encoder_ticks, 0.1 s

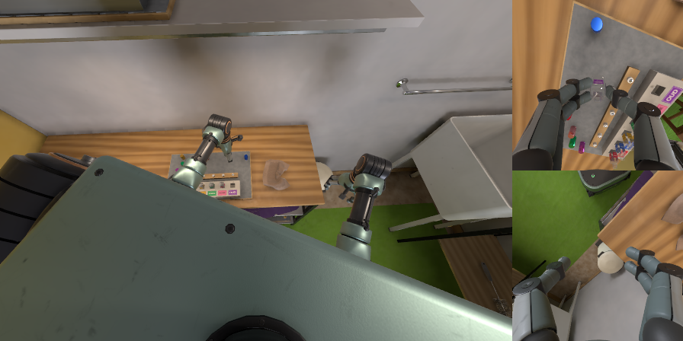R joints 7 -5 95 -5 -102 -72, 454 -206 163, 0 0 -100, 32 95 0, 80, tips 0 -49 146, 12 48 146, -12 48 146. L joints 10 11 79 11 -89 39, 471 317 100, 0 0 -100, -76 -65 -1, 16, tips 0 18 145, 12 -15 147, -12 -15 147. Torso joints 923. Base. Head 22 64. Camera 110 24 865, 40 16 -90, 37 -93 0
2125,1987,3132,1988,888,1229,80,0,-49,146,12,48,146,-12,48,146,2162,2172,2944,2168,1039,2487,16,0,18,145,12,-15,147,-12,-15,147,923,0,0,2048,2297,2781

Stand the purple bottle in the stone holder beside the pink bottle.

2125,1987,3132,1989,889,1229,80,0,-49,146,12,48,146,-12,49,146,2072,2146,3070,2144,1005,2448,1,0,6,140,12,-5,143,-12,-5,143,923,0,0,2048,2296,2781
